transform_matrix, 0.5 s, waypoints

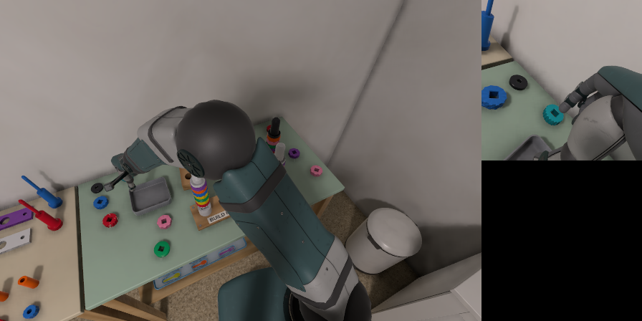R 488 481 112, -2 20 -98, 82 56 9, 40, tips 15 8 124, 15 83 126, 6 43 74. Base. Camera 15 164 750, 62 -8 -78, -12 -99 0
matrix: -0.571 0.821 -0.024 0.488 0.802 0.564 0.197 0.481 0.175 0.093 -0.980 0.112; gripper: 0.040; thumb: 0.015 0.008 0.124; index: 0.015 0.083 0.126; middle: 0.006 0.043 0.074
base: 0.000 0.000 0.000

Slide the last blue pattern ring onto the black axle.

matrix: -0.614 0.780 -0.120 0.476 0.765 0.625 0.153 0.603 0.194 0.003 -0.981 0.048; gripper: 0.034; thumb: 0.015 0.014 0.124; index: 0.015 0.081 0.126
